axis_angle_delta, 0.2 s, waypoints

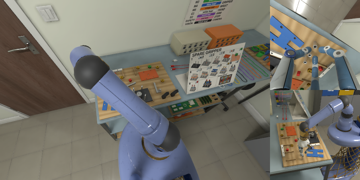R 529 254 98, 0 0 -100, 100 -1 0, 25, tips 0 -20 147, 18 10 146, -18 10 147. Base. Head -15 57. Camera 7 133 728, 52 -14 -84, -27 -96 0

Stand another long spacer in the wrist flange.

position: 0.0 0.0 -1.0; rotation: 0.10 -0.60 -0.79 0.5; gripper: 2.8; thumb: 0.0 -0.2 0.0; index: 0.1 0.1 0.1; middle: -0.2 0.0 0.0
base: 0.0 0.0 0.0
head: 0.3 0.0
